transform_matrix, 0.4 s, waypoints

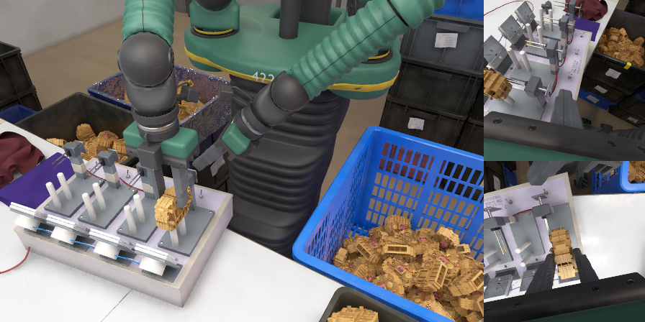R 566 -39 208, -1 0 -100, -4 100 0, 34. L 424 -60 170, 18 -67 -72, -98 -15 -11, 0. Camera 962 275 685, -71 -31 -63, -40 92 -1
right matrix: -0.999 -0.045 -0.006 0.566 -0.045 0.999 0.002 -0.039 0.006 0.003 -1.000 0.208; gripper: 0.034
left matrix: 0.033 -0.983 0.181 0.424 -0.728 -0.148 -0.670 -0.060 0.685 -0.110 -0.720 0.170; gripper: 0.000

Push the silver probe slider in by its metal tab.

right matrix: -0.999 -0.045 -0.005 0.567 -0.045 0.999 0.002 -0.039 0.004 0.003 -1.000 0.194; gripper: 0.024
left gripper: 0.001
